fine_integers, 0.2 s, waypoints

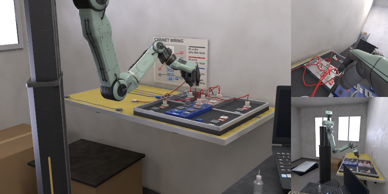R 584 259 146, 36 19 -92, 79 -58 19, 4, tips 20 40 148, 21 72 151, 8 54 75, -14 52 67. Base. Camera 61 -1481 531, 15 96 -24, 99 -16 -2
58388,25860,14579,27149,14396,6450,379,1959,3997,14843,2100,7202,15105,817,5370,7545,-1360,5202,6692,0,0,0

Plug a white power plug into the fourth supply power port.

61310,24122,14052,28494,12994,7775,0,2197,5794,14262,2415,5245,14439,813,5377,7545,-1358,5148,6769,14,0,-1
